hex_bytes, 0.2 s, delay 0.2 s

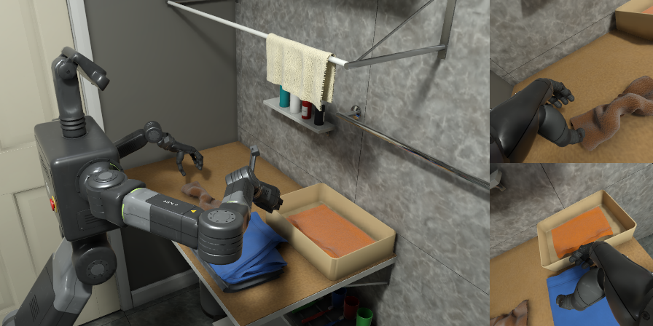R 41 778 1269, -24 59 77, 94 35 2, 68, tips 15 7 124, 21 88 126, 4 91 126, -12 89 121, -28 87 109. L -224 909 1678, 20 97 -14, -86 10 -50, 56, tips 15 -12 124, 21 -82 125, 4 -85 125, -12 -84 121, -28 -85 109. Base. Camera 1806, 0 46 89, 100 1 0

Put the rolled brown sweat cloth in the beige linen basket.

8597809227F272F6BB6A380182F8018007CC8008007E18008007F17FF8008008007FE80B80A8008008006B2800800800800800800800800800800800800800800800800800800
